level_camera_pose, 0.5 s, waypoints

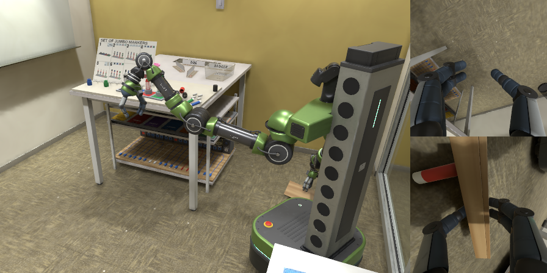R 745 1363 1893, -39 80 -46, -51 -60 -61, 30, tips 0 -24 144, 12 23 146, -12 23 146. L -315 570 1359, 0 100 0, -80 0 -60, 44, tips 0 31 145, 12 -30 146, -12 -30 146. Base. Camera 1437, 1 45 89, 100 -2 0
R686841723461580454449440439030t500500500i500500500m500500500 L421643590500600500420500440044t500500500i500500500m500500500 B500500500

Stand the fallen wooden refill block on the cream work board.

R690828727486598486437480425015t500533484i500473489m500473489 L421643590500600500420500440043i500501500
